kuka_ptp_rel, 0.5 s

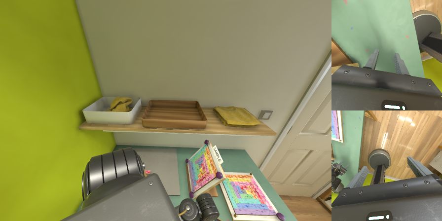R joints 120 41 -106 119 -83 21 166, 460 -280 453, 0 0 -100, 0 -100 0, 110. L joints -7 -1 -9 111 -11 -101 -51, 365 182 68, 6 -2 -100, -94 -35 -5, 43. Torso joints 924. Base. Head 61 28. Camera 96 79 848, 43 77 -47, 87 -49 0

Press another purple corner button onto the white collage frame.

R: PTP_REL {A1 -0.07, A2 -0.01, A3 -0.07, A4 -0.24, A5 0.00, A6 -0.03, A7 -0.24}
L: PTP_REL {A1 -6.90, A2 -0.18, A3 8.27, A4 6.24, A5 2.83, A6 -0.49, A7 -3.01}
